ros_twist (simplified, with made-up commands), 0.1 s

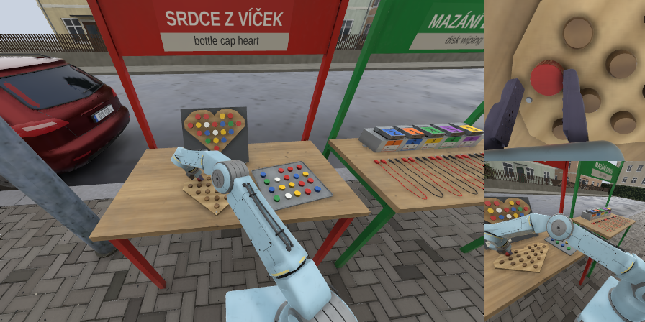R 685 338 35, 24 -25 -94, -70 -71 1, 41. Base. Camera 26 176 658, 78 -8 -62, -10 -100 0

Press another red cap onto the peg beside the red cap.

twist: {linear: {x: 0.002, y: -0.080, z: 0.087}, angular: {x: 0.00, y: 0.00, z: 0.00}}
gripper: {position: 0.041}
cmd_vel: {linear: {x: 0.000, y: 0.000}, angular: {z: 0.00}}
